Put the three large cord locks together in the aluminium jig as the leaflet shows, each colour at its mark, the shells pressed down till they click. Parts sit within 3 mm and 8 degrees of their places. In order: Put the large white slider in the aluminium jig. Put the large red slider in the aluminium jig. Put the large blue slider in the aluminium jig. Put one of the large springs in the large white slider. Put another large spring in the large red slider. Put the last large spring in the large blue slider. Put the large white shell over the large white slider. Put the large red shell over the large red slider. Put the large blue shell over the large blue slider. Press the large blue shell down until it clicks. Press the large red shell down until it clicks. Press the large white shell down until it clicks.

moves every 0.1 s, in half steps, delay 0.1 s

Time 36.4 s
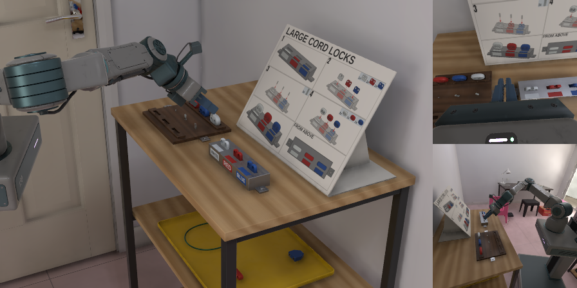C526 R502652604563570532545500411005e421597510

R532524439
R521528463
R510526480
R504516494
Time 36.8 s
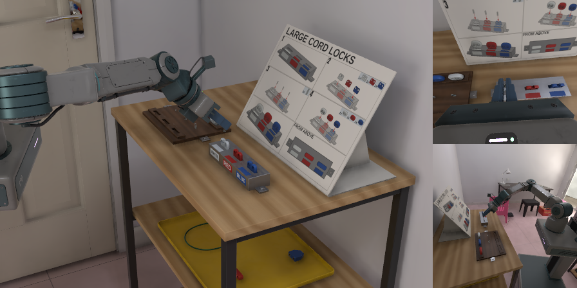C526 R509656590564570532545500411005e416600505

R500506498
hold
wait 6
R500504502
R498506504
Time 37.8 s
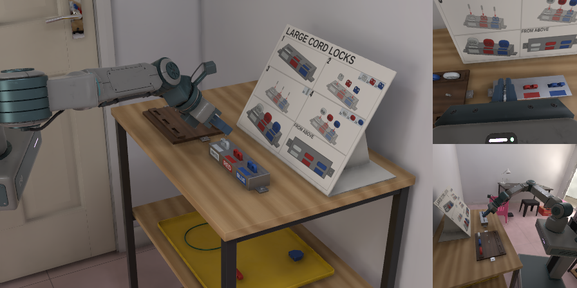C526 R509658589564570532545500411005e416602504

R498508504
R498508500
R500508500
R500508500
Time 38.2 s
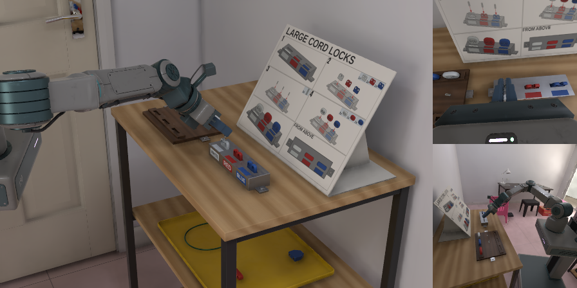C526 R509660590564570532545500411005e417602504

R500508500
R500508500
R500506500
R500504500
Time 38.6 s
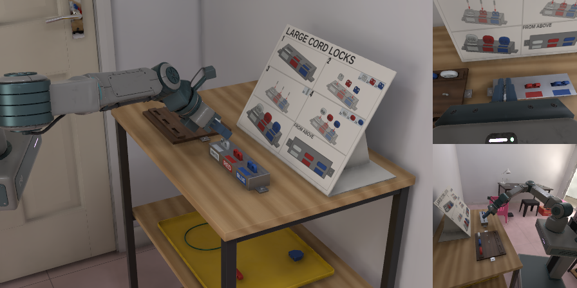C526 R509661590564570532545500411005e417603504

R500502500
hold
hold
R500500500500500500517
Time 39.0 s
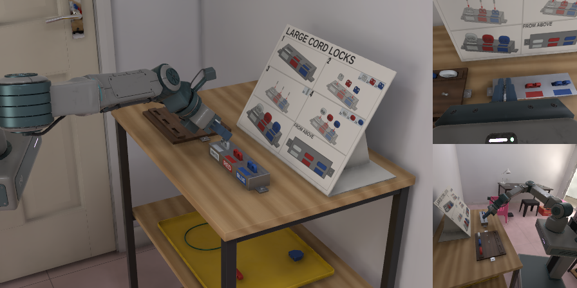C526 R509662590564570532545500411005e417604504

hold
hold
hold
hold
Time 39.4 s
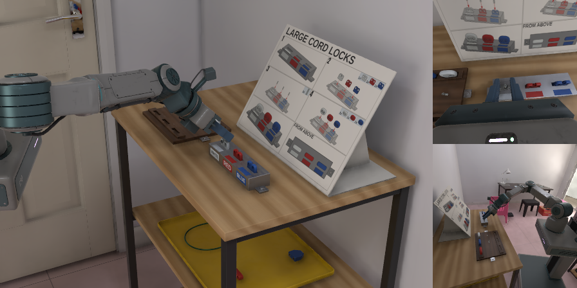C526 R509662590564570532545500411022e417604504

hold
R494484498e492494496
R486468500e486484494
R472458515
R459458537
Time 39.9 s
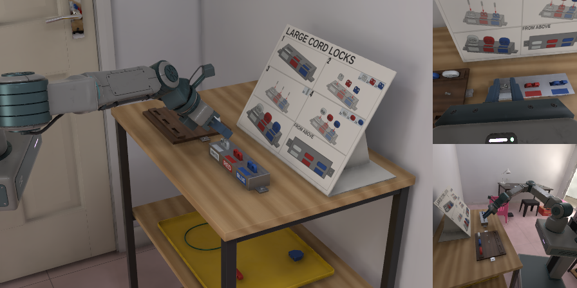C526 R507659590564570532545500411022e416602504

R450472563
R446484581e529488529
R446498593e543498537
R446502597502498500500e549500545
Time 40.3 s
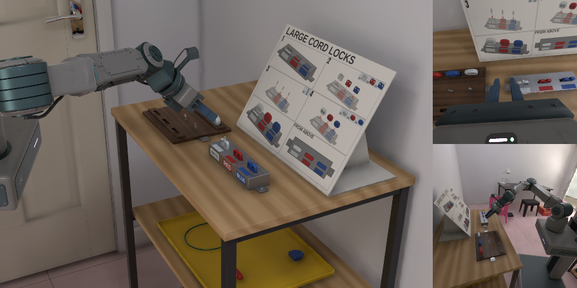C526 R498653601564570532545500411022e418597507

R444504597e553496555
R446506595500500498500e558500565
R448512593e560504572
R450520589e558510573
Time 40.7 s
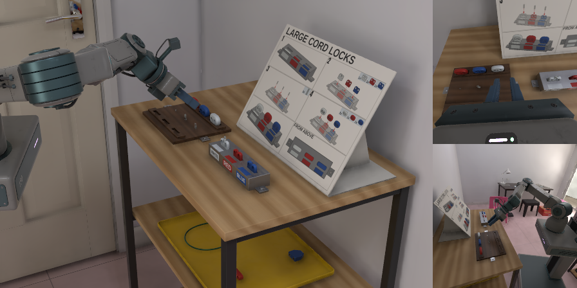C526 R486653622564570532545500411022e429597519

R458532573
R469538553
R481538532
R492532514
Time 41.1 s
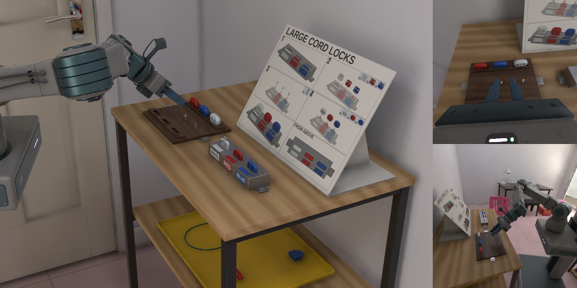C526 R477660637564570532545500411022e440600533

R498520504
hold
hold
hold
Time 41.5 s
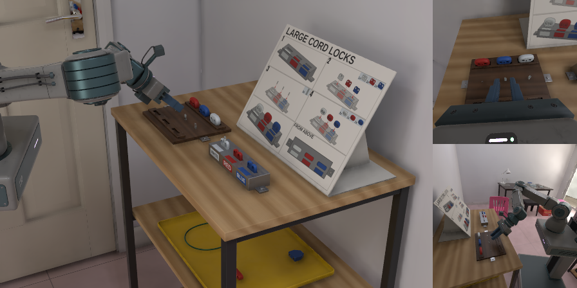C526 R476664639564570532545500411022e442603535

R506506502
R514514506
R520522510
R522526513502498500500
